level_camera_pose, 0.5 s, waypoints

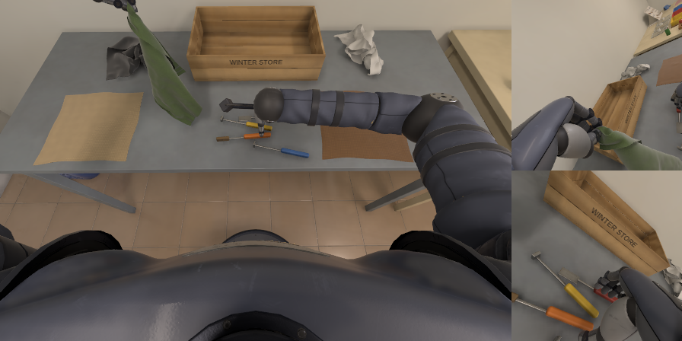R 20 536 414, 0 100 0, 4 0 100, 70, tips 15 5 125, 21 91 126, 4 90 125, -12 90 122, -27 89 109. L -272 243 481, 24 94 24, -67 34 -66, 0, tips 15 -55 118, 23 -57 126, 4 -48 122, -12 -50 122, -28 -52 110. Base. Head 0 66. Camera 597, 0 91 41, 100 0 0
R505634354500600500504500600070t500500500i500500500m500500500r500500500l500500500 L432561370524594524433534434000t500500500i500500500m500500500r500500500l500500500 B500500500 E500500

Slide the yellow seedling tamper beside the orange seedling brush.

R499644354500600500508500600058t500506500i500494500m500496500r500499500l499501500 L432561370524594523432534434000t505478485i497523489m500503498
